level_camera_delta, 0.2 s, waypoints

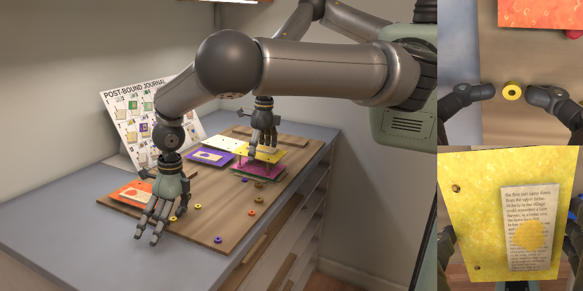R 142 426 1026, -2 100 0, 51 1 86, 112, tips 0 -66 146, 23 68 148, 0 63 147, -23 63 147. L -112 500 728, 0 100 0, 52 0 86, 27, tips 0 23 129, 23 -102 129, 0 -22 131, -23 -100 131. Base. Camera 1373, 0 37 93, 100 -1 0

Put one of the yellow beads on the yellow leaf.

R499534500500500500485t500503501i500500500m500498500r500498501 L500500500500501500501t500500500i500500500m500500500r500497498 B500500500
